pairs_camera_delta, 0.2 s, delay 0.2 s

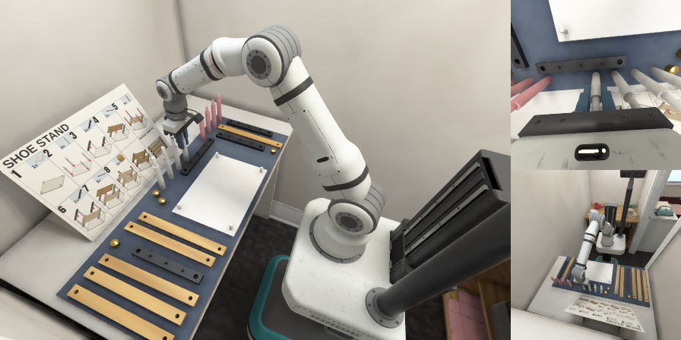R -263 -97 906, -6 67 74, -37 67 -64, 18. Base. Camera 1572, 6 -67 -74

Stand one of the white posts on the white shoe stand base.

position x=+8 y=-25 z=-27 rotation rx=+0.1 ry=+0.0 rz=+0.0 grip=-8 | base forward=+0 left=+0 turn_left=+0.0
